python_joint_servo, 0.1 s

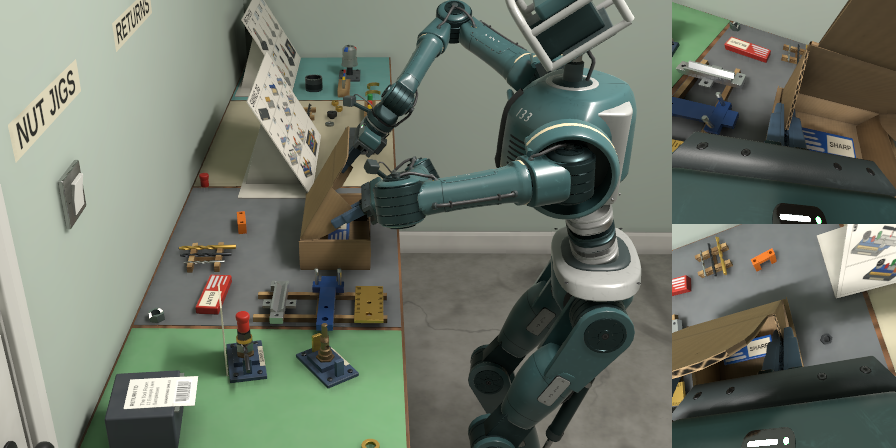R joints 118 42 -125 120 -120 57 86, 510 -162 152, 60 4 -80, 6 -100 -1, 2. L joints 86 20 -107 117 21 -96 112, 496 48 117, 86 10 -51, 12 -99 2, 3. Torso joints 416. Base. Camera 265 1689 985, 13 -88 -47, -99 -13 -2
right.servo_j([2.052, 0.736, -2.176, 2.095, -2.097, 0.998, 1.503])
right.gripper.move(0.002)
left.servo_j([1.499, 0.345, -1.870, 2.045, 0.374, -1.675, 1.953])
left.gripper.move(0.003)
torso.move(0.416)
base.move(0.000, 0.000, 0.000)

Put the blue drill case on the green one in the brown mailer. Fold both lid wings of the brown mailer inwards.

right.servo_j([1.954, 0.775, -2.184, 2.216, -2.447, 1.071, 1.723])
right.gripper.move(0.003)
left.servo_j([1.447, 0.296, -1.976, 2.035, 0.169, -1.754, 2.051])
torso.move(0.415)
